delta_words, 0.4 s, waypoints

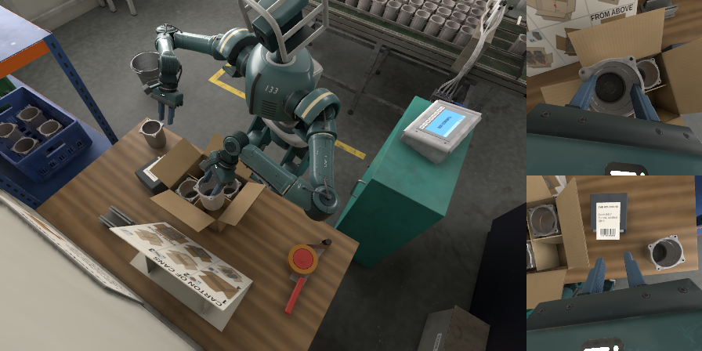R -339 849 766, -20 91 -37, -88 0 48, 32. L -141 851 472, -45 86 -24, -46 1 89, 57. Base. Camera 1099, 4 85 52, 100 -4 0

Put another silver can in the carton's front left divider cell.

R right 0 L left 2 down 15 away 1 ccw 1 open 10 B500500500
